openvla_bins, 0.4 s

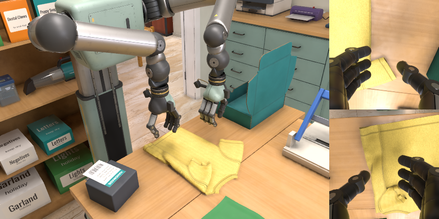R -4 73 1028, 7 85 51, 74 -39 54, 45, tips 0 -32 145, 23 31 147, 0 30 147, -23 31 147. L 191 30 1093, 5 86 51, 72 -38 58, 41, tips 0 30 145, 23 -29 146, 0 -29 146, -23 -29 146. Base. Camera 706, -7 -85 -52

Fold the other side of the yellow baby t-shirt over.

137 120 151 128 129 129 91 128 128 128 128 128 128 128 128 128 128 128 128 142 142 118 128 128 128 73 128 125 127 128 129 128 128 130 128 128 130 128 128 128 128
